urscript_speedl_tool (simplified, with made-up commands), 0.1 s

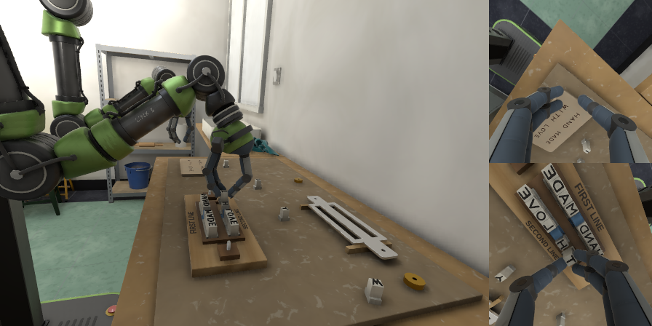R -28 203 505, -8 100 1, -97 -7 22, 7, tips 0 -13 145, 12 13 147, -12 9 146. L -241 183 966, 1 100 -1, 65 0 76, 21, tips 0 20 146, 12 -19 147, -12 -18 147. Base. Camera 1080, 2 27 96, 100 -7 0

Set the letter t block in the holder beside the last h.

right: speedl(in_tool([-0.002, -0.001, 0.008, 0.00, 0.00, 0.00]), a=5)
right: rq_move(255)
right: set_thumb([0.000, 0.000, 0.000])
right: set_index([0.000, 0.000, 0.000])
right: set_middle([0.000, 0.000, 0.000])
left: speedl(in_tool([0.000, 0.000, 0.000, 0.00, 0.00, 0.00]), a=5)
left: rq_move(213)
left: set_thumb([0.000, 0.000, 0.000])
left: set_index([0.000, 0.000, 0.000])
left: set_middle([0.000, 0.000, 0.000])
set_base([0.000, 0.000, 0.00])
